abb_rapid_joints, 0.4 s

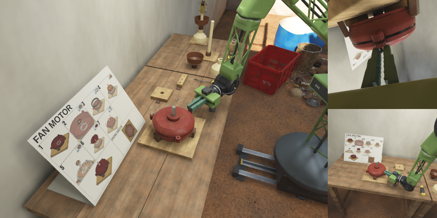R joints 0 50 123 146 78 6, 918 132 87, 83 55 -12, -55 83 3, 8. Torso joints 580. Base. Camera 1091 866 728, -7 -76 -65, -100 10 0
MoveAbsJ [0.1,50.1,123.3,145.6,77.5,5.7], vmax, fine, tool0;
g_MoveTo 7.6;
Set_torso [580.4];
Set_base [0.0,0.0,0.0];

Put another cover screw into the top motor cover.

MoveAbsJ [0.0,50.1,123.3,145.7,77.5,5.7], vmax, fine, tool0;
g_MoveTo 17.8;
Set_base [-0.1,0.0,0.0];
